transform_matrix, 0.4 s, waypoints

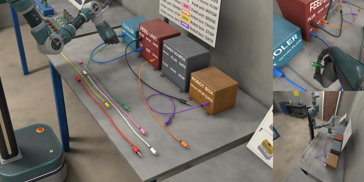R 553 -129 67, 31 29 -91, 18 -95 -24, 1, tips 17 34 106, 22 57 108, 7 45 62, -10 44 55, -22 42 50. Base. Camera -222 -1772 989, 40 72 -57, 87 -49 0
matrix: 0.934 0.182 0.309 0.553 0.089 -0.953 0.291 -0.129 0.347 -0.244 -0.906 0.067; gripper: 0.001; thumb: 0.017 0.034 0.106; index: 0.022 0.057 0.108; middle: 0.007 0.045 0.062; ring: -0.010 0.044 0.055; little: -0.022 0.042 0.050
base: 0.000 0.000 0.000

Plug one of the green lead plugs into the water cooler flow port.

matrix: 0.938 -0.002 0.347 0.596 -0.095 -0.963 0.251 -0.153 0.333 -0.268 -0.904 0.039; gripper: 0.000; thumb: 0.021 0.053 0.094; index: 0.023 0.038 0.095; middle: 0.007 0.045 0.063; ring: -0.011 0.043 0.056; little: -0.021 0.042 0.051
